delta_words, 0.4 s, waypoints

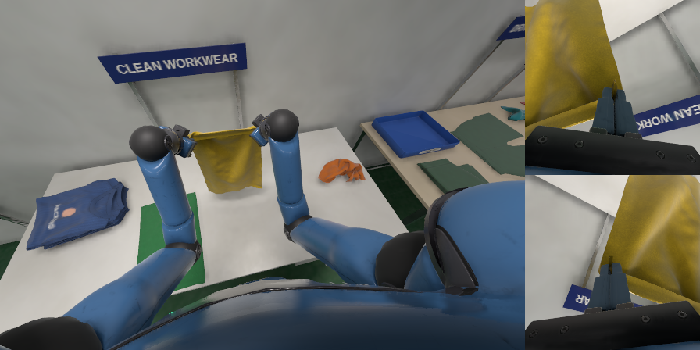R -12 439 491, -25 69 68, -67 38 -63, 4. L -248 438 442, -5 69 72, -87 -38 31, 6. Base. Head -12 55. Camera 1751, 0 82 57, 100 0 0

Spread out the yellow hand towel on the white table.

R left 2 down 1 away 10 tipnear 1 tipright 1 close 4 L left 2 down 1 away 10 tipnear 1 open 1 B500500500
